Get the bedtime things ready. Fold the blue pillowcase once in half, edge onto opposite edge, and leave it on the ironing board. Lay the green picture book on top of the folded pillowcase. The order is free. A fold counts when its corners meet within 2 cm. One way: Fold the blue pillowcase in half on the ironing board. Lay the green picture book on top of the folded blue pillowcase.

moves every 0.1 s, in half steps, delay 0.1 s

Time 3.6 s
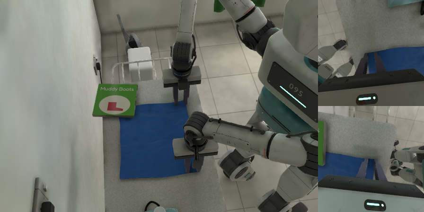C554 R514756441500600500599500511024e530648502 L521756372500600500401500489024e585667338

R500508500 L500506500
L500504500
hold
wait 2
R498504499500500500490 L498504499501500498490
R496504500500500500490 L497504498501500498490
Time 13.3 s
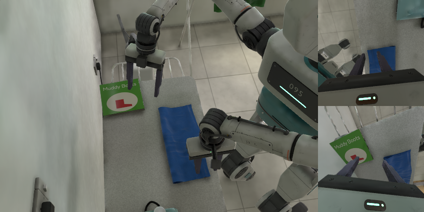C554 R473740444486596474592502461092e529670520 L531745368500600500401500483045e594658331

R413502515485530506500
R431506512488524505500
R455512507493516505500
R478512502495510504500
R493508501
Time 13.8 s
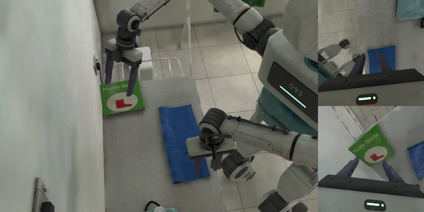C554 R455741447477592468581500442092e527671518 L531745368500600500401500483045e594658331

hold
hold
hold
R503514495
R507528488
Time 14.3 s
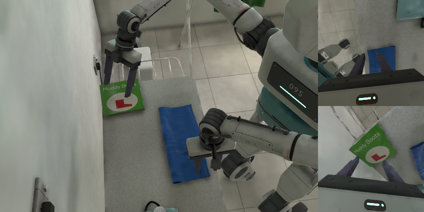C554 R454743447476591467580500440092e527672518 L531745368500600500401500483045e594658331

R508540486
R506542490
R503534495
R500522496
R501510489500498500500
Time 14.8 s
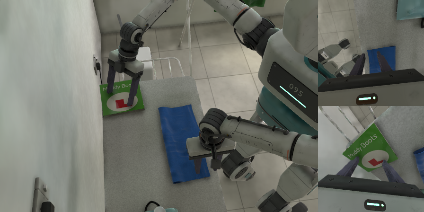C554 R456753444476591468580500440092e525673517 L531745368500600500401500483045e594658331

R504504477
R507506456500496500500
R509504439500492500500
R514506430500492500500
R514504427500492500500
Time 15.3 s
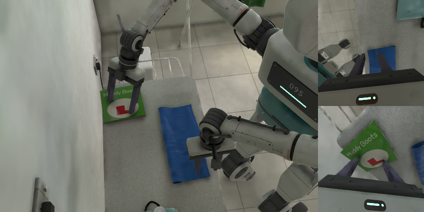C554 R457753434477591467583500444092e522669511 L531745368500600500401500483045e594658331

R515504426500492500500
R513504425500492500500
R512504426500492500500
R512504426499492502500
R513504425499492502500
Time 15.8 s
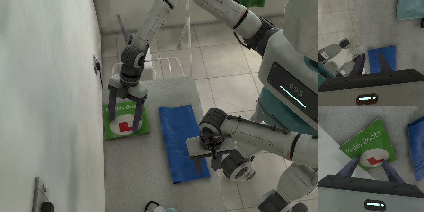C554 R461753412480591465587500451092e515662492 L531745368500600500401500483045e594658331

R513506425498494499500
R512504426500494500500
R514504427500492500500e485504445
R513504425500490500500
R512504426500492500500
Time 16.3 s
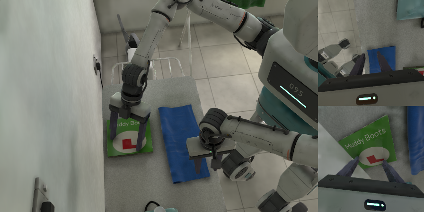C554 R465753392483592464590500457092e511662476 L531745368500600500401500483045e594658331

R511504432498494499500
R510504441497494501500
R508504458
R505502475500496500500e494512485
R502492488e497508498
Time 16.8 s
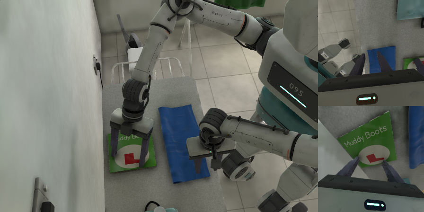C554 R467753379484591463592500461092e510664466 L531745368500600500401500483045e594658331

R500480496
R498480499
hold
hold
R500500500
R500498500500500500460
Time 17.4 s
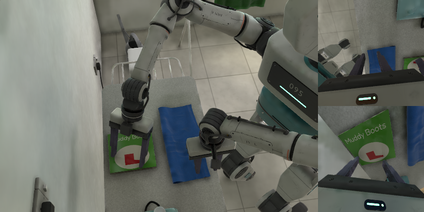C554 R467750378484591463592500462092e510663467 L531745368500600500401500483045e594658331

R500494500501494503460 L497494501499506502500
R500490500500484504460 L491486500497512505500e506488506
R502480501501470510500 L477480501496524511500e505486507
R500472504503456515460 L459478504495536518500
R500466512503444520480 L440482505493546521500
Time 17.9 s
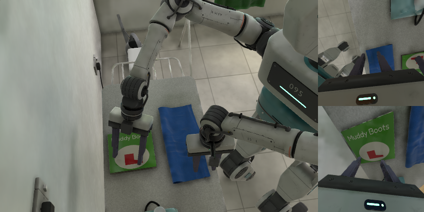C554 R467746378486591461597506478054e510664470 L527742368493600498400493497045e594656332

R499468522502438522500 L428492505492550523500
R498474531502436522500 L423498507493552524500
R500484537503436523500 L424500505493554524500
R501492539503436523500 L424498508492554526500e489520499
R500498544503434523500e501514535 L424496508492552526500
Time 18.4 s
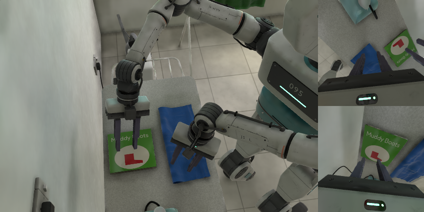C554 R467739386491589456589527536045e509668482 L507740369471596500415474545045e590662332

R499500546503434523500e505504528 L425498510492552526500
R499500543503434523500e507500525 L426498509492554526500
R499502543505436524500e507498520 L428496510492554526500
R500502544505436524500e506496517 L427496511491552525500
R500504541503436523500e505500516 L430498511491552525500
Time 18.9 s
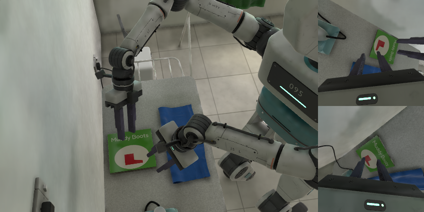C554 R467739397499590455549539578045e511669488 L488739371454588512451464579045e587671332

R498508540503438520500e503506515 L434502511492550526500
R499512534504448518500e502502508 L444508510494544522500
R501516523503458515500e501500503 L458512509495534518500
R500514512501470510500 L476512505496522511500
R500510504502484505500 L490510501498514508500
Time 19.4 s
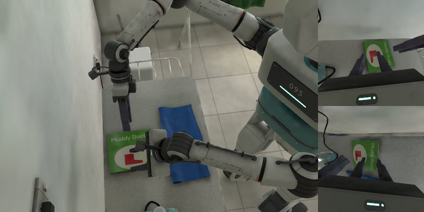C554 R467742407505591459493541591045e511669492 L472741374445579529499465594045e581687335

R499504502501494503500 L497508501
hold
R500500500500500500500
hold
R501502498 L500502500
